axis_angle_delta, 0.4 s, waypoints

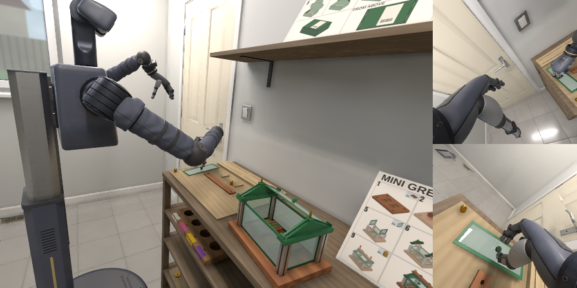R 578 11 53, 5 0 -100, 1 100 0, 26, tips 15 26 124, 23 68 125, 7 67 126, -10 40 66, -21 39 59. L 456 260 388, 0 0 -100, -100 0 0, 96, tips 15 12 123, 21 -106 124, 4 -106 125, -13 -107 122, -28 -104 102. Base. Camera -79 -930 484, 60 75 -26, 79 -61 8

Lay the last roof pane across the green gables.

right position: 0.1 -0.1 -2.0; rotation: 0.19 -0.97 -0.12 0.1; thumb: 0.0 -0.1 -0.1; middle: 0.0 0.0 0.0; ring: 0.0 0.0 0.0; little: 0.1 0.0 0.0
left position: 0.0 0.0 0.0
base: 0.0 0.0 0.0
